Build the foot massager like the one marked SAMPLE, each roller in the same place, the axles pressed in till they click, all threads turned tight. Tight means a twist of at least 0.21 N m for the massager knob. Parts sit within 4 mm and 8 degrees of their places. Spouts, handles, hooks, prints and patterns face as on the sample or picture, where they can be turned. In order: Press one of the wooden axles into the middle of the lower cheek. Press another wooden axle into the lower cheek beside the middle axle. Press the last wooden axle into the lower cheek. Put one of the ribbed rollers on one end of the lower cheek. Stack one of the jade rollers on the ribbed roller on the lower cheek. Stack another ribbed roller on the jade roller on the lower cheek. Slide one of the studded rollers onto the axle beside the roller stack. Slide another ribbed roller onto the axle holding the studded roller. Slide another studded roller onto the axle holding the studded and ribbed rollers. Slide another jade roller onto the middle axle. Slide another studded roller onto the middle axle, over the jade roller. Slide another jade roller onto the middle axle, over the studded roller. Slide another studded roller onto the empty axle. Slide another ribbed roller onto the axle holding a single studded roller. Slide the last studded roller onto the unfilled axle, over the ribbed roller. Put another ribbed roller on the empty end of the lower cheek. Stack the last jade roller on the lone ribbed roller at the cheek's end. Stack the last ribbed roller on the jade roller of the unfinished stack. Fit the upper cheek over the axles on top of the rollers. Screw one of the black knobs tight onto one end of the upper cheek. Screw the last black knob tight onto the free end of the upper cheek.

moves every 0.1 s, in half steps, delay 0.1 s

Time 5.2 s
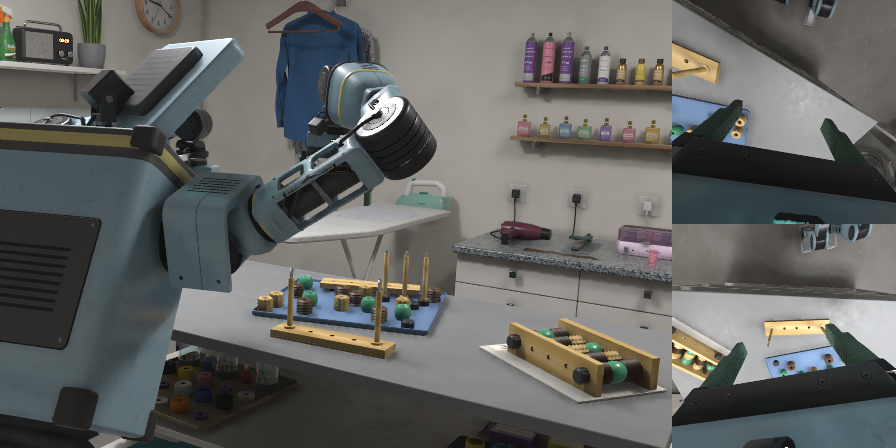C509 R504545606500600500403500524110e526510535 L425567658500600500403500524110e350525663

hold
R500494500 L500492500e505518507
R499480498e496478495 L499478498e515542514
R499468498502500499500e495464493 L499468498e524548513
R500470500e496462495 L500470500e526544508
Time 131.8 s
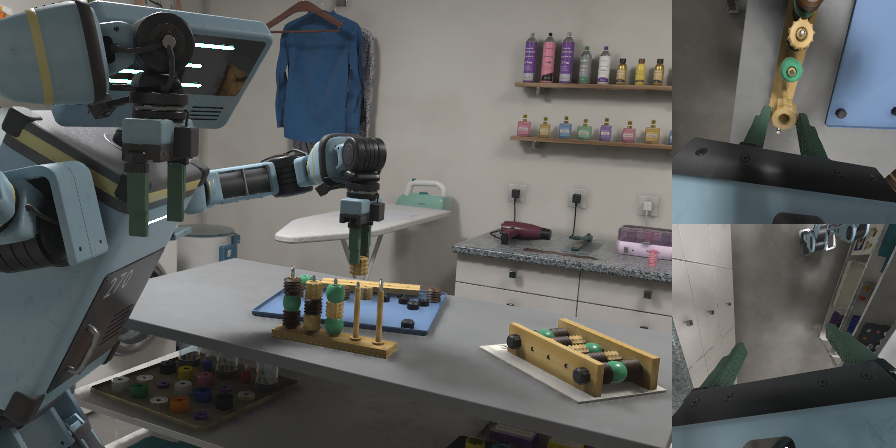C509 R451539479500600500513500599110e382503451 L517578632500600500542500591037e476541695

L501514502
L503528501
L503534501
L500536500
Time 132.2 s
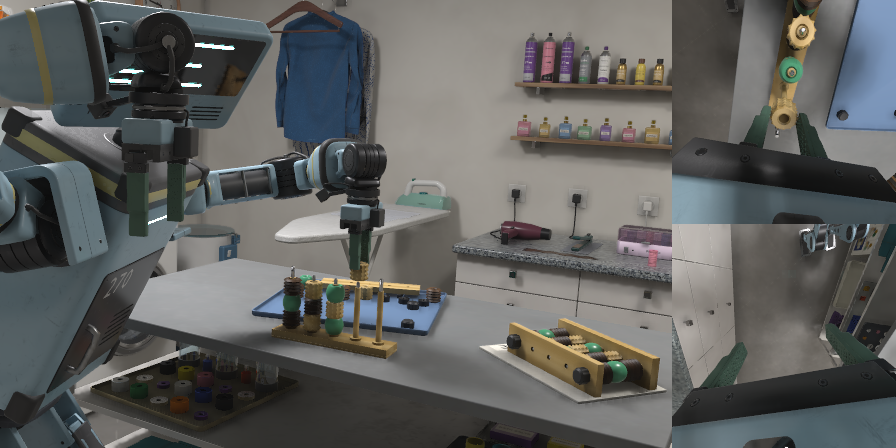C509 R451539479500600500513500599110e382503451 L517582633500600500542500591037e476542695

L500540500
L500546500
L500556500
L500564500e499520503
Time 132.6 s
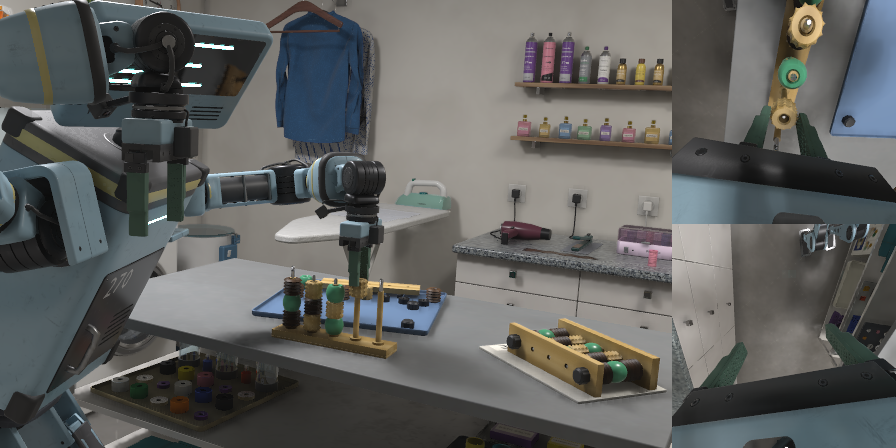C509 R451539479500600500513500599110e382503451 L517591633500600500542500591037e476546696

L500564500e496518506
L500558500
L500544500
L500530500
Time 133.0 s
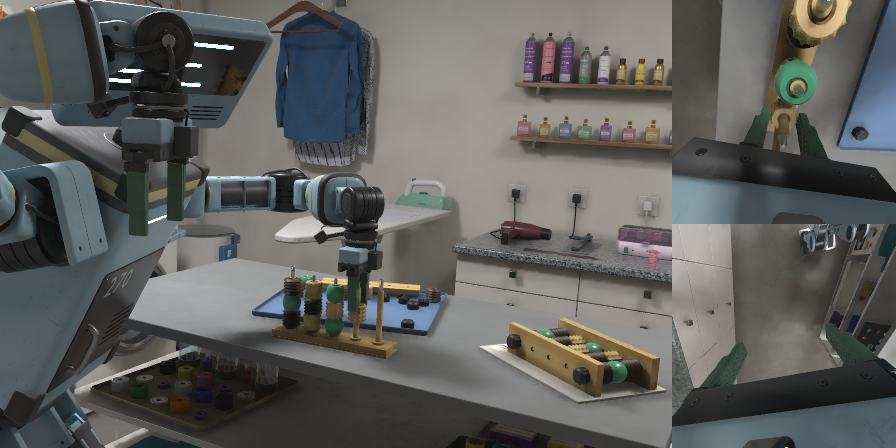C509 R451539479500600500513500599110e381503451 L517604633500600500542500591037e475551697

L502514499
L500504500
hold
hold
hold
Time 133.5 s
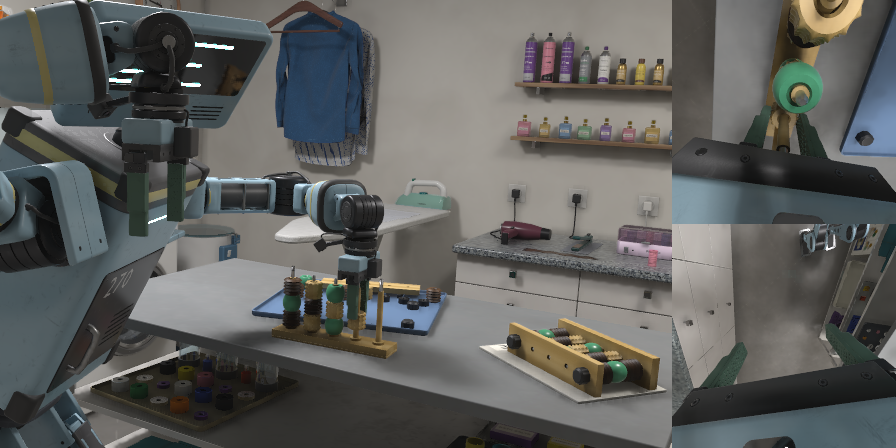C509 R451539479500600500513500599110e382503451 L517607633500600500542500591037e475553697

L500500500500500500513
hold
hold
hold
L500496500
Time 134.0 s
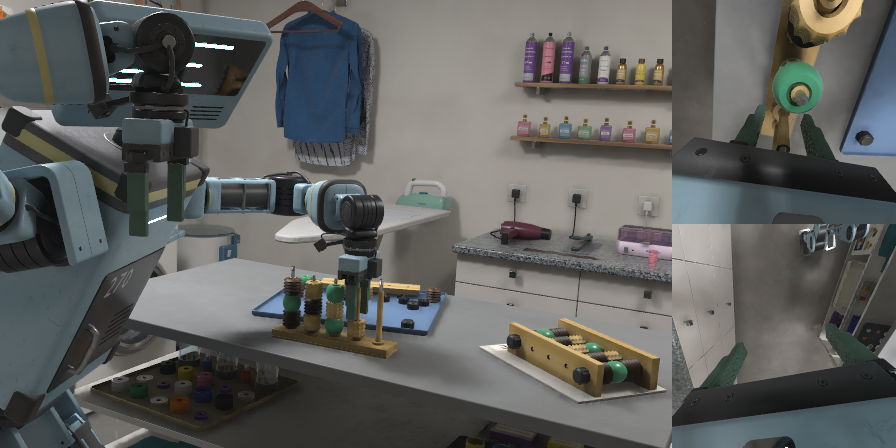C509 R451539479500600500513500599110e382503451 L517607633500600500542500591050e475553697

L500482500
L500462500
L501434502
L500414506
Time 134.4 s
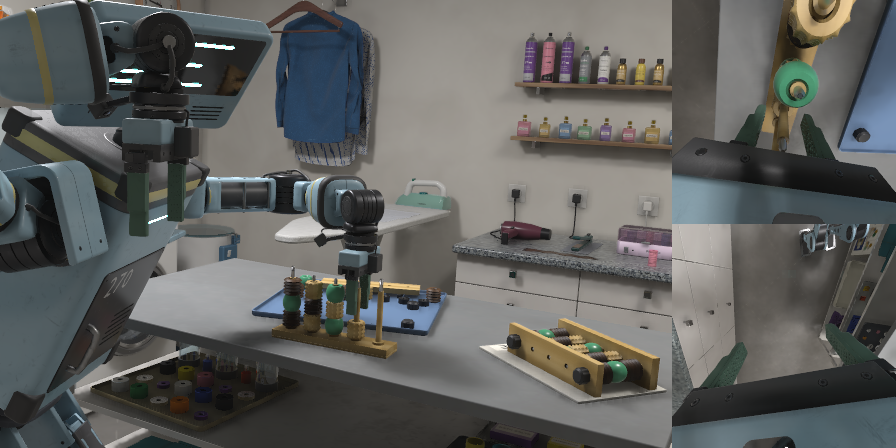C509 R451539479500600500513500599110e382503451 L517603633500600500542500591050e475551697

L497416516
L496436531e484468516
L497470552
L497498571
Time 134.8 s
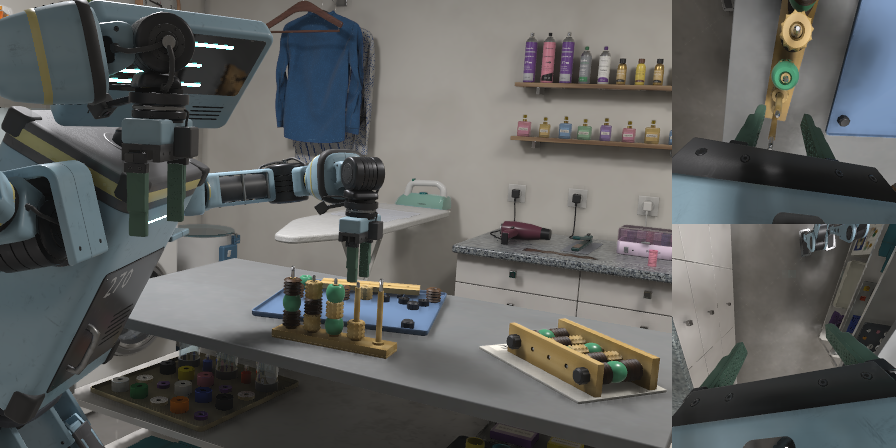C509 R451539479500600500513500599110e381503451 L517587636500600500542500591050e474545698

L495516589
L493520602
L493524608
L493524608
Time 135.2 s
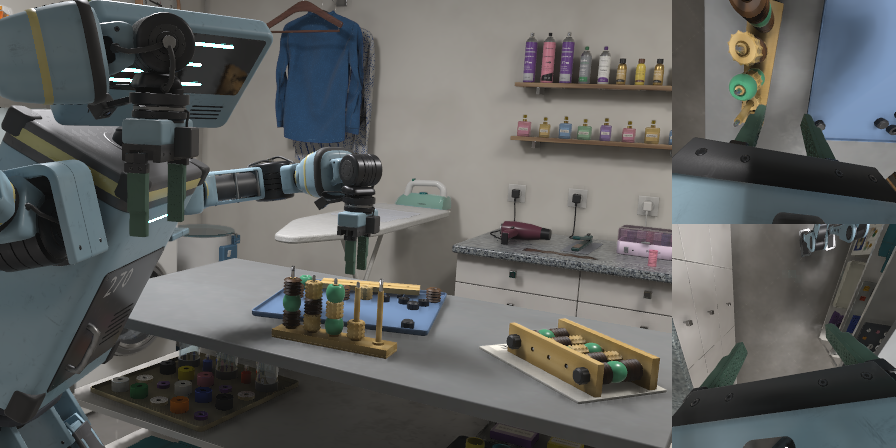C509 R451539479500600500513500599110e382503451 L516588654500600500542500591050e463546709

L493526606
L493526606
L493524608
L493524606
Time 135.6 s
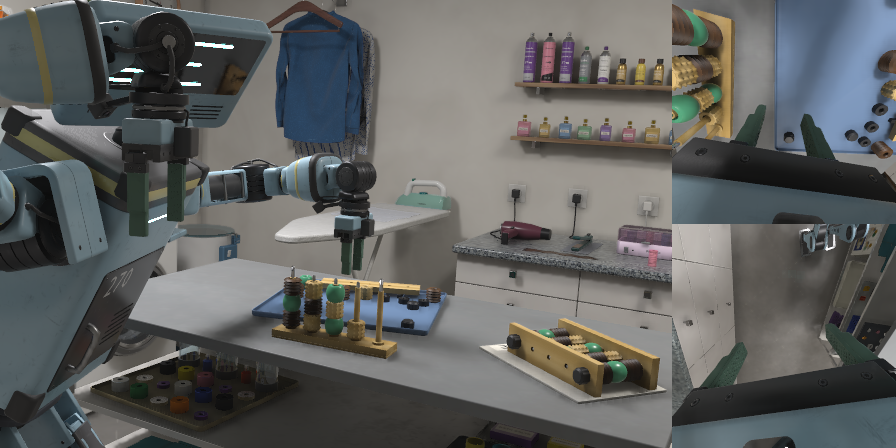C509 R451539479500600500513500599110e382503451 L514594680500600500542500591050e446549719

L493524606
L493524608
L494524606
L494524604
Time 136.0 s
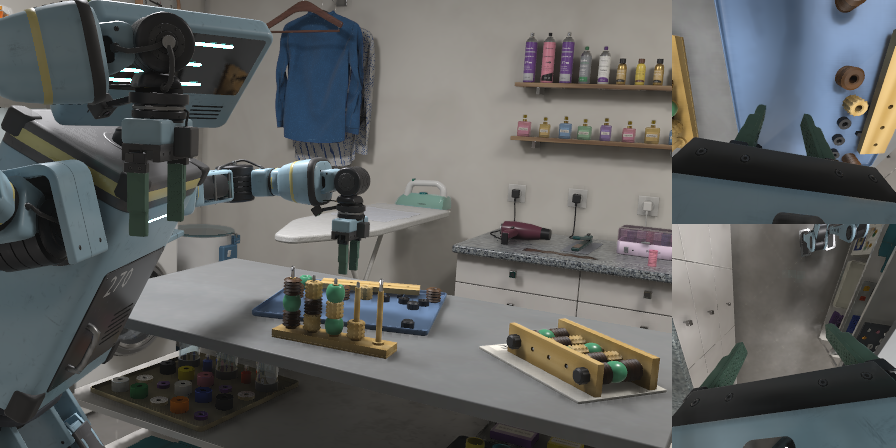C509 R451539479500600500513500599110e381503451 L512599701500600500542500591050e439550722

L493524602
L493526596
L496526573
L497524547
